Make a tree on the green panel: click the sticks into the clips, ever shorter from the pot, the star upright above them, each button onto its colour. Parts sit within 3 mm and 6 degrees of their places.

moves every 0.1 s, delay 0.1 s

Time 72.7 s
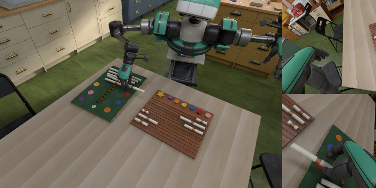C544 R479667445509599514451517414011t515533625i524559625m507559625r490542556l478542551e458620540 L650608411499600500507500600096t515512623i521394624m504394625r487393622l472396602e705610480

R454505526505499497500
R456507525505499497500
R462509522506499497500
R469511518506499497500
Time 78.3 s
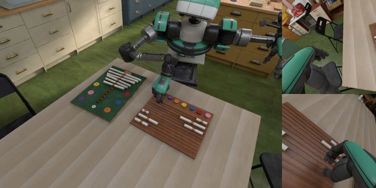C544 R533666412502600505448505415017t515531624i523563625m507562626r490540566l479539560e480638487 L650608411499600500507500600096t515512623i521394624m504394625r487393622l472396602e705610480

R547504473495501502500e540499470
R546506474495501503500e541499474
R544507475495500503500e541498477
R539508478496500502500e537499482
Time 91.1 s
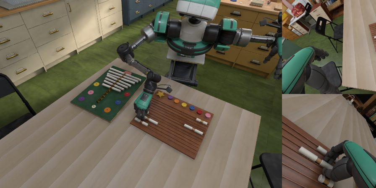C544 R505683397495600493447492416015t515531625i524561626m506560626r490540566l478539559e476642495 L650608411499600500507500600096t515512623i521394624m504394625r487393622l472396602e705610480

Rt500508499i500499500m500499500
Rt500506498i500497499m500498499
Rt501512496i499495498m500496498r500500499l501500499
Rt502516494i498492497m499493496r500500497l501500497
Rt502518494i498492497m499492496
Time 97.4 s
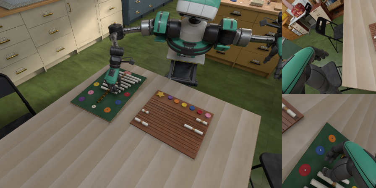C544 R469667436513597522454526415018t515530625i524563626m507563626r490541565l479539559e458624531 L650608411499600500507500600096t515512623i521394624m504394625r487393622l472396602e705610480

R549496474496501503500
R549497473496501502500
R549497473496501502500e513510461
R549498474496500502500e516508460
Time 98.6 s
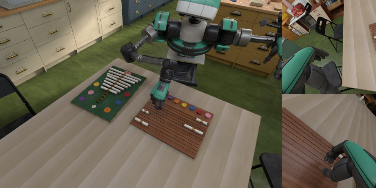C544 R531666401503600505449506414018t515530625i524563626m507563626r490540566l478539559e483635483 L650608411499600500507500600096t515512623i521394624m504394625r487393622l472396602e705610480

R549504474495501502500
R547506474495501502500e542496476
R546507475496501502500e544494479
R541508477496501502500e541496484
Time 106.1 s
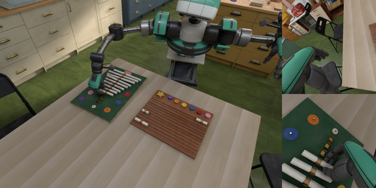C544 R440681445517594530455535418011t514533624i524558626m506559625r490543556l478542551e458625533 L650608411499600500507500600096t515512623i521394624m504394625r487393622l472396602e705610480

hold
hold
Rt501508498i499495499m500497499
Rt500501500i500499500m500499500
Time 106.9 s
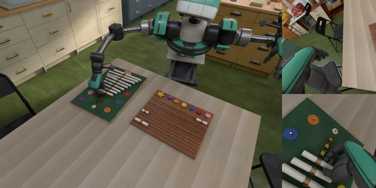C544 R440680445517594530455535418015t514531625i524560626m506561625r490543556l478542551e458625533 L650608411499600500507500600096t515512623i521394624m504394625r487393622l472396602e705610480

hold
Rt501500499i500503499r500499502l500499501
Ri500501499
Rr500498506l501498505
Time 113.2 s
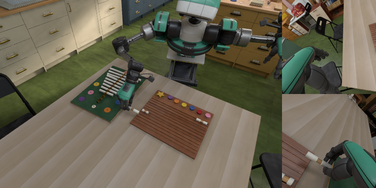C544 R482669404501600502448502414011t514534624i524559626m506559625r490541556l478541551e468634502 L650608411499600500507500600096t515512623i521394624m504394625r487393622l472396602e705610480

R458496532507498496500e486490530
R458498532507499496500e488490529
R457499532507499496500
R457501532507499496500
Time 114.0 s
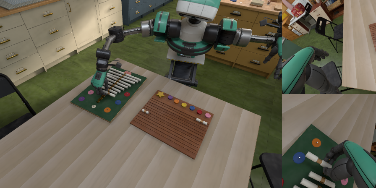C544 R447669432512597522454525415011t514534624i524559626m506559625r490543556l478541551e459626525 L650608411499600500507500600096t515512623i521394624m504394625r487393622l472396602e705610480

R476512517506499497500
R485511511504499498500
R492509506503499499500
R497505502
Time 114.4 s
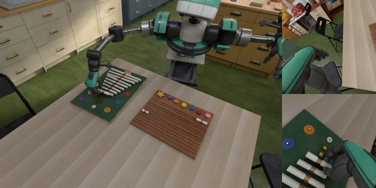C544 R438674439516594529456533416011t514534624i524559626m506559625r490543556l478541551e459626527 L650608411499600500507500600096t515512623i521394624m504394625r487393622l472396602e705610480

hold
hold
hold
R501504500500501500500
R501508499501502499500
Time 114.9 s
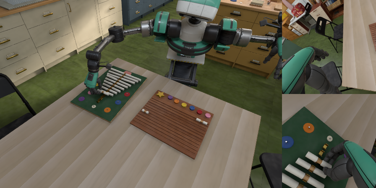C544 R437675439516594530457534417011t514534624i524559626m506559625r490543556l478541551e459626527 L650608411499600500507500600096t515512623i521394624m504394625r487393622l472396602e705610480

R500510499501502499500
R500510500
R500509500
R500507500
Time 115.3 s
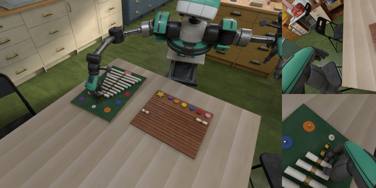C544 R438679439518593531455536418011t514534624i524559626m506559625r490543556l478541551e459627526 L650608411499600500507500600096t515512623i521394624m504394625r487393622l472396602e705610480

R500505500
hold
hold
hold
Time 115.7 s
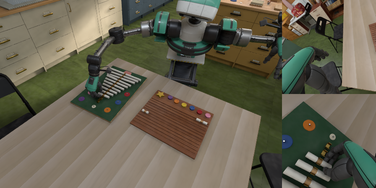C544 R437681439518594531455535418011t514534624i524559626m506559625r490543556l478541551e459628526 L650608411499600500507500600096t515512623i521394624m504394625r487393622l472396602e705610480

Rt501511497i499494498m500495498
Rt500503499i500498499m500499499
Rt500499500i500501500m500501500
Rt500499500i500502500m500501500
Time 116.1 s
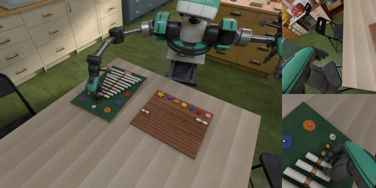C544 R438681439518594531455535418012t514533625i524559625m506560625r490543556l478541551e459628526 L650608411499600500507500600096t515512623i521394624m504394625r487393622l472396602e705610480

Rt500499500i500502500m500502500
Rt500498500i500502500m500502500
Ri500502500m500502500
Ri500502500m500501500r500499501l500499501
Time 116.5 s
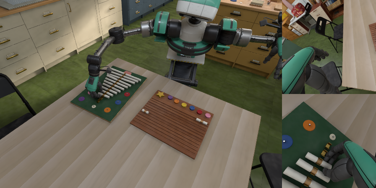C544 R438681439518594531455535418016t514531625i524562626m506562625r490543556l478541551e459628526 L650608411499600500507500600096t515512623i521394624m504394625r487393622l472396602e705610480

R500499500t501500500r500499502l501497503
R500497500r500498506l500498505
R500494500r500499504
R500490501l500500502
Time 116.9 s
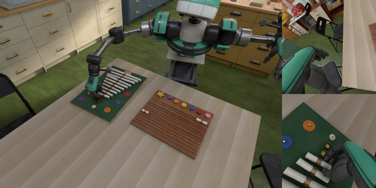C544 R437680439518594530455535418018t514530625i524563625m506563625r490541560l478539555e459628526 L650608411499600500507500600096t515512623i521394624m504394625r487393622l472396602e705610480

R500485501r500498503l500501503
R500479500r500498503
R500477500r500499503
R500485500r500500502l501500501
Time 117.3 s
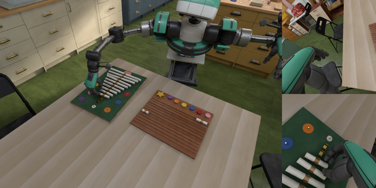C544 R437673439518594530455535418018t514530625i524563625m506563625r490539563l478540558e459627526 L650608411499600500507500600096t515512623i521394624m504394625r487393622l472396602e705610480

Rl501500501
Rr500501501
Rr500501501l500499501
hold
Rt500495501i499507502m500496497
Rt500482502i498522503m499484484
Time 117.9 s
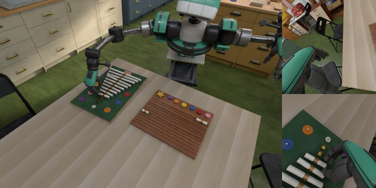C544 R437671439518594530455535418018t514530625i524563625m506563625r490540565l478539559e459626526 L650608411499600500507500600096t515512623i521394624m504394625r487393622l472396602e705610480

Rt500467500i495533500m499480466
Rt501465498i493533496m501486456
Rt501474496i494522495m501497467
Ri496510497m501501484
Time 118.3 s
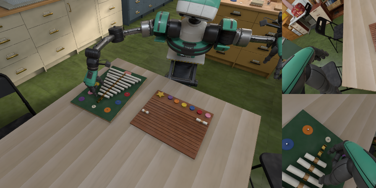C544 R437671439518594530455535418053t515501626i519595627m505542591r490540566l478539560e459626526 L650608411499600500507500600096t515512623i521394624m504394625r487393622l472396602e705610480

hold
Rm500500499
Rt500506501i500494501m500500499
R503495500499500501500t500512502i500487502
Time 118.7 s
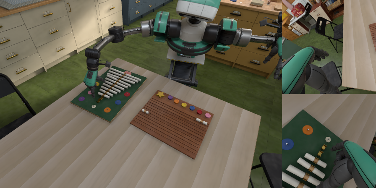C544 R437671439518594530455535418071t515488623i515605624m506543575r490540566l478539560e459626526 L650608411499600500507500600096t515512623i521394624m504394625r487393622l472396602e705610480

R507490498t500517501i500483501
R517487495498501501500t500514500i500486500
R528487492498501502500t500511500i500488500e499494501
R540489489497500502500t500511500i500487500e500497499
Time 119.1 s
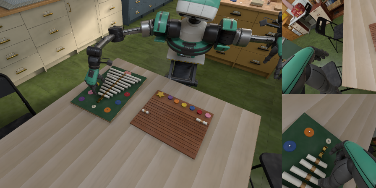C544 R441667437517594529454533417046t515504624i515588625m506543574r490540566l478539560e459625526 L650608411499600500507500600096t515512623i521394624m504394625r487393622l472396602e705610480

R549490485497500501500t500514500i500487500e501501493
R554493484497501501500t500512500i500488500
R555495484498501502500t500509500i500489500
R555496483498500502500t500508500i500496500
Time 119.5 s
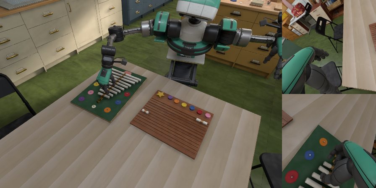C544 R460664431514596524453528417024t515519624i516573625m506543574r490540566l478539560e459625524 L650609411499600500506500600096t515512623i521394624m504394625r487393622l472396602e705610480

R555497484497500501500t500508500i500495500
R555498484497501501500t500502499i500496499
R555499483497501501500t499500500i500499500
R555500483497500502500t500501500i500499500e514506468
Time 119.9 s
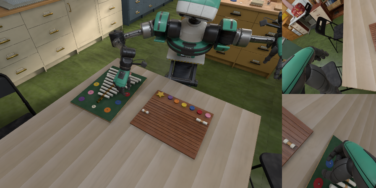C544 R483663424512597520451523416012t515527624i516566625m506543574r490540566l478539560e462629514 L650608411499600500507500600096t515512623i521394624m504394625r487393622l472396602e705610479

R555501484497500502500t500507499i500495499m500500499r500500499l501500499e517505466
R555500484497500502500t500503500i499499500m500501500r500500501l501500500e520506465
R555502484497501501500t500504499i500497499r499500500e523507464
R555502483497501501500t500498501i500502501m500500501r500500501e526505464
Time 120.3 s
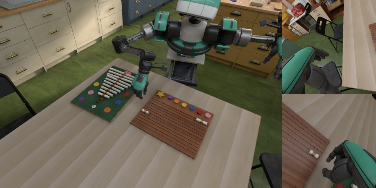C544 R507663417509598516450518415007t515531624i516563625m506543574r490540565l479539559e469632499 L650608411499600500507500600096t515512623i521394624m504394625r487393622l472396602e705610480

R555503483497501502500e530504464
R555503483497500502500e533503465
R555504484497500501500e536503468
R555504484497501501500i499500500e538502470
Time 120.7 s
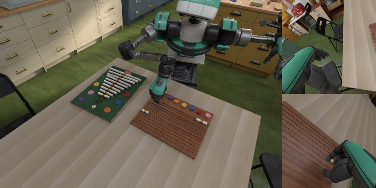C544 R530664409506599511449513415010t515529625i516565626m506543575r490540566l479539560e482633484 L650608411499600500507500600096t515512623i521394624m504394625r487393622l472396602e705610480

R555504484497501502500e541500472
R555506484497500502500e543500474
R554506483496500502500e545499478
R553508484496501502500e546499481
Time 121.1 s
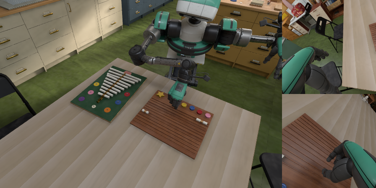C544 R553666402504600508448509415011t515529625i515565626m506543575r490540566l479539560e499633472 L650608411499600500506500600096t515512623i521394624m504394625r487393622l472396602e705610480

R551509485496501501500e547497485
R543511487497500501500
R534510490497500501500e533495493
R523510494497500501500e521495495
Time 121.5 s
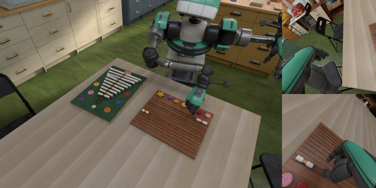C544 R574670395501600503447503415011t515529625i515565626m506543575r490540566l479539560e519632465 L650608411499600500507500600096t515512623i521394624m504394625r487393622l472396602e705610480

R512508496e510495497
R504505498e504497499
R501502500
hold
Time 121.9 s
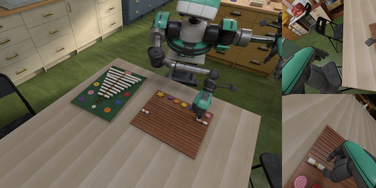C544 R581674393500600501447500415011t515529625i515565626m506543575r490540566l479539560e525630464 L650608411499600500507500600096t515512623i521394624m504394625r487393622l472396602e705610480

hold
R500508499500501500500e500498499
R499516497e501497499
R499518498499501501500e501501500
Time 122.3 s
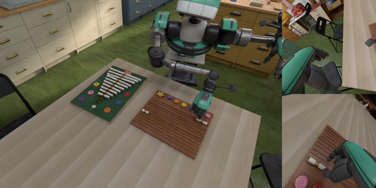C544 R581675393500600500447501415011t515529625i515565626m506543575r490540566l479539560e525630464 L650608411499600500506500600096t515512623i521394624m504394625r487393622l472396602e705610480

R500516500e501504501
R500514501500500500500
R500510500
hold
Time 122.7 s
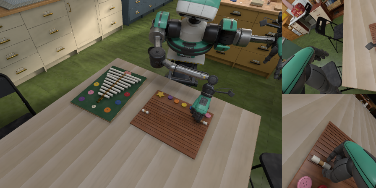C544 R581682392500600500446500416011t515529625i515565626m506543575r490540566l479539560e525631464 L650608411499600500507500600096t515512623i521394624m504394625r487393622l472396602e705610480

hold
R500502500
hold
Rt500504500i501497500
Rt500506500i501494500
hold
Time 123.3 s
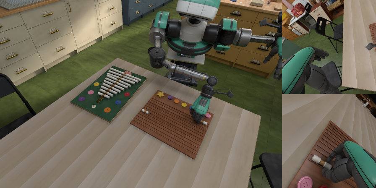C544 R581683392500600500446499416010t515529625i515564626m506543575r490540566l479539560e525632464 L650608411499600500507500600096t515512623i521394624m504394625r487393622l472396602e705610480

Rt500502499i501493499
Ri501491499
hold
Ri501491499
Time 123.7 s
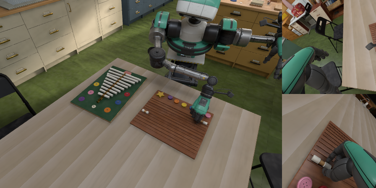C544 R581683392499600499446499416008t515530625i515562627m506543575r490540566l479539560e525632464 L650608411499600500507500600096t515512623i521394624m504394625r487393622l472396602e705610480

Rt500501500i502489499
Rt500503500i501492498
Rt501508498i502488496m500500498r500500498l500500499
Ri502489496m500500497r500500497l500500497
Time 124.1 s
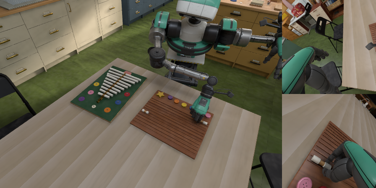C544 R580683392499600499446499416006t515530625i516559627m506543575r490540566l479539560e525632464 L650608411499600500507500600096t515512623i521394624m504394625r487393622l472396602e705610480

Rt501509497i502489496m500500497
Rt500511497i502486495m500500497r500500497l501500497
R501500501t501512497i503485495m500500497r500500497l501501497
R501496501m500500497
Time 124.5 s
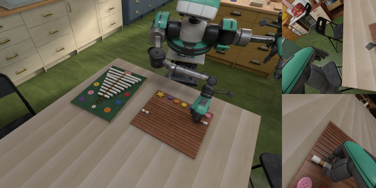C544 R580683392500600499446499416004t515532624i516558626m506544571r490540563l479539557e525632464 L650608411499600500507500600096t515512623i521394624m504394625r487393622l472396602e705610480

R501490501m500500497r500500497l500500498
R499484501t501512497i501485495m500500497l500500498
R491481503i501486495m500500497r500501497l500500498e488487499
R482482505501500499500e478482500
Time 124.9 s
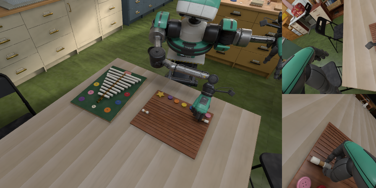C544 R581679392500600500446500416004t515531624i517557626m506544567r491540559l479539554e525630464 L650608411499600500507500600096t515512623i521394624m504394625r487393622l472396602e705610480

R470483508502499499500t502513496m500500497l500501499e467485503
R459485511503499498500r499501499l500501499e458492508
R451488513503499498500e452497513
R448490514m500501499r499501499l500501499e452498518
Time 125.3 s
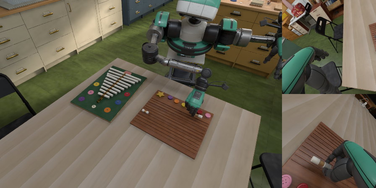C544 R569672395501600502447502415004t515531624i516557626m506544564r490541557l479540552e512625465 L650608411499600500507500600096t515512623i521394624m504394625r487393622l472396602e705610480

R447493514503499499500e454499521
R447494514503499499500e456498524
R446496515503499498500r500502499e458501527
R446495514503500498500e462504530
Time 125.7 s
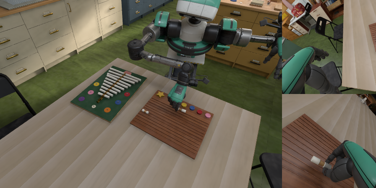C544 R547669401503600505448506415004t515531624i516557626m506545563r490542556l478541551e492624474 L650608411499600500507500600096t515512623i521394624m504394625r487393622l472396602e705610480

R446497514503500499500e466503531
R447498514503499499500e468499532
R447498515503499499500e470497534
R447498514502499499500e473497535
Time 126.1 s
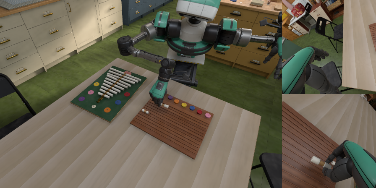C544 R524668408506599509449511415004t515531624i516557626m506545563r490543556l478541551e476625487 L650608411499600500507500600096t515512623i521394624m504394625r487393622l472396602e705610480

R447499514502499499500e477497535
R447500514503500498500e480497534
R447499514503500498500t503513496i502487495e483496533
R446501514503499499500e485496532
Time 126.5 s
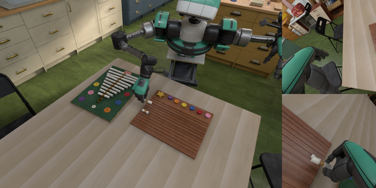C544 R502667414508599512450515415004t515531624i516557626m506545563r490543556l478541551e466623502 L650608411499600500507500600096t515512623i521394624m504394625r487393622l472396602e705610480

R446501514502499499500
R447501514502500499500
R447501514502500499500
R447503514502499499500
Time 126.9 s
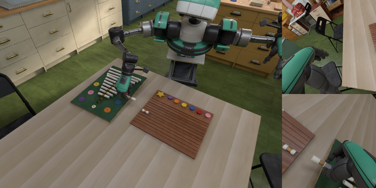C544 R479668420510598516451519415004t516532624i517557626m506545563r490543556l478541551e461622515 L650608411499600500507500600096t515512623i521394624m504394625r487393622l472396602e705610480

R447504514502499498500
R447504514502500498500
R448506514502500499500
R452507513502499499500e499497508
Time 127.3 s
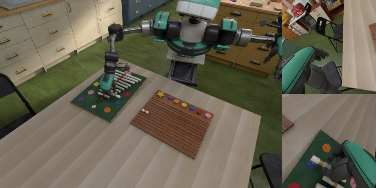C544 R457669427512597520452523415004t516531624i517557626m506545563r490543556l478541551e459622523 L650608411499600500507500600096t515512623i521394624m504394625r487393622l472396602e705610480

R460508511502499499500e499496502
R469508508
R480509505501500500500
R489507503501500500500
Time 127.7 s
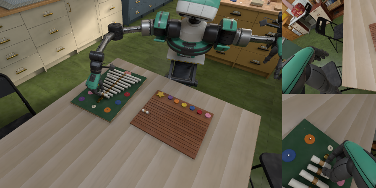C544 R439673432514596523454526415004t516531624i517557626m506545563r490543556l478541551e458621525 L650609411499600500506500600096t515512623i521394624m504394625r487393622l472396602e705610480

R496504501501500500500
hold
R500500500
hold
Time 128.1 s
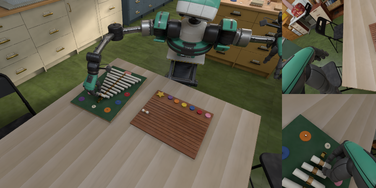C544 R436675432514596524454528416004t516531624i517557626m506545563r490543556l478541551e458621524 L650608411499600500507500600096t515512623i521394624m504394625r487393622l472396602e705610480

hold
R499504500500502500500
R498508499501504500500
R498510499
R499510500
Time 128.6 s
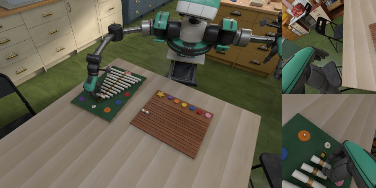C544 R436677432515596524451528417004t516531624i517557626m506545563r490543556l478541551e459622523 L650608411499600500507500600096t515512623i521394624m504394625r487393622l472396602e705610480

R500509501
R500507501
R500504500
hold
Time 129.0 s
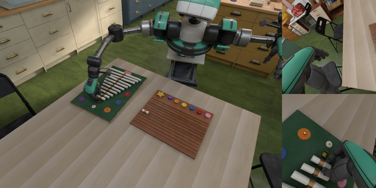C544 R436681432515596524451528418004t516531624i517557626m506545563r490543556l478541551e459623523 L650608411499600500507500600096t515512623i521394624m504394625r487393622l472396602e705610480

R500500500t501514496i501488496
hold
Rt501513496
Rt501506498i501494498
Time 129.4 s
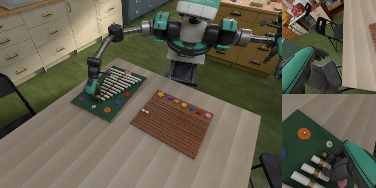C544 R436681432515596524451528417004t516532624i516557626m506545563r490543556l478541551e459623523 L650608411499600500507500600096t515512623i521394624m504394625r487393622l472396602e705610480

Rt501500500i501500500
Rt501499500i501501500
Rt500498500i500501500
Rt500497500i500502500
